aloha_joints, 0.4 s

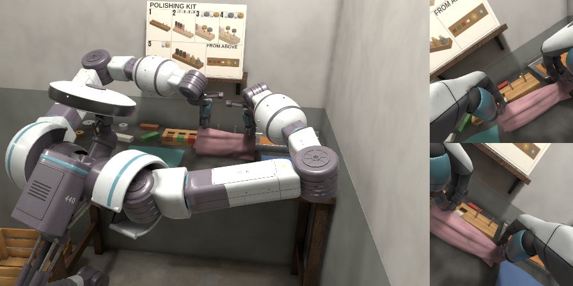R joints -24 117 83 115 84 -61 32, 768 -225 924, 9 3 -100, 91 41 9, 0, tips 23 66 149, 29 83 153, 6 75 154. L joints 156 22 -91 114 75 -106 112, 700 -55 947, 9 2 -100, -90 -42 -9, 0, tips 21 -60 150, 30 -72 154, 6 -75 153. Torso joints 167. Base. Camera -586 -866 1582, 78 46 -43, 52 -85 3
[2.722, 0.376, -1.581, 1.988, 1.301, -1.844, 1.957, 0.00, 0.021, -0.060, 0.150, 0.030, -0.072, 0.154, 0.006, -0.075, 0.153, -0.427, 2.037, 1.446, 2.006, 1.469, -1.064, 0.554, 0.00, 0.023, 0.066, 0.149, 0.029, 0.083, 0.153, 0.006, 0.075, 0.154, 0.167, 0.000, 0.000, 0.000]

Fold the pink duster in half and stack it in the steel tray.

[2.712, 0.353, -1.599, 2.037, 1.310, -1.850, 2.031, 0.00, 0.024, -0.073, 0.145, 0.030, -0.062, 0.150, 0.006, -0.073, 0.152, -0.438, 1.981, 1.440, 2.067, 1.455, -1.056, 0.562, 0.00, 0.023, 0.075, 0.145, 0.029, 0.076, 0.151, 0.006, 0.070, 0.152, 0.167, 0.000, 0.000, 0.000]
